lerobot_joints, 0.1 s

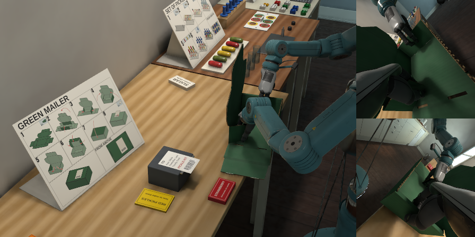R joints 43 27 -50 95 66 -72 -50, 448 -76 901, 14 -4 -99, -4 100 -4, 17, tips 19 25 124, 21 55 127, 4 59 122. L joints 43 39 -62 103 46 -51 -9, 465 120 869, 16 8 -98, -49 87 -1, 0, tips 19 -38 124, 20 -51 124, 5 -48 123. Torso joints 372. Base. Camera 69 1526 1912, 35 -76 -55, -91 -42 0
{"right_j1.pos": 43.1, "right_j2.pos": 27.4, "right_j3.pos": -49.6, "right_j4.pos": 95.2, "right_j5.pos": 66.4, "right_j6.pos": -72.0, "right_j7.pos": -49.8, "right_grip.pos": 18, "right_thumb_x.pos": 19.3, "right_thumb_y.pos": 25.1, "right_thumb_z.pos": 123.8, "right_index_x.pos": 21.4, "right_index_y.pos": 55.3, "right_index_z.pos": 126.7, "right_middle_x.pos": 4.2, "right_middle_y.pos": 59.3, "right_middle_z.pos": 121.9, "left_j1.pos": 42.6, "left_j2.pos": 39.5, "left_j3.pos": -62.0, "left_j4.pos": 102.8, "left_j5.pos": 46.0, "left_j6.pos": -50.8, "left_j7.pos": -8.5, "left_grip.pos": 0, "left_thumb_x.pos": 18.8, "left_thumb_y.pos": -38.3, "left_thumb_z.pos": 124.3, "left_index_x.pos": 20.1, "left_index_y.pos": -50.5, "left_index_z.pos": 123.6, "left_middle_x.pos": 5.3, "left_middle_y.pos": -48.3, "left_middle_z.pos": 122.8, "t1.pos": 372.2, "forward.pos": 0.0, "left.pos": 0.0, "turn_left.pos": 0.0}

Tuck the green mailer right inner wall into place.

{"right_j1.pos": 43.3, "right_j2.pos": 27.7, "right_j3.pos": -49.6, "right_j4.pos": 95.2, "right_j5.pos": 66.3, "right_j6.pos": -72.4, "right_j7.pos": -50.1, "right_grip.pos": 2, "right_thumb_x.pos": 17.8, "right_thumb_y.pos": 47.0, "right_thumb_z.pos": 116.9, "right_index_x.pos": 19.0, "right_index_y.pos": 31.4, "right_index_z.pos": 115.7, "right_middle_x.pos": 4.2, "right_middle_y.pos": 59.1, "right_middle_z.pos": 121.8, "left_j1.pos": 42.3, "left_j2.pos": 39.5, "left_j3.pos": -62.2, "left_j4.pos": 102.0, "left_j5.pos": 46.0, "left_j6.pos": -50.2, "left_j7.pos": -9.0, "left_grip.pos": 0, "left_thumb_x.pos": 22.6, "left_thumb_y.pos": -62.5, "left_thumb_z.pos": 113.4, "left_index_x.pos": 19.8, "left_index_y.pos": -30.6, "left_index_z.pos": 112.4, "left_middle_x.pos": 5.1, "left_middle_y.pos": -43.2, "left_middle_z.pos": 119.9, "t1.pos": 372.1, "forward.pos": -0.1, "left.pos": 0.0, "turn_left.pos": 0.0}
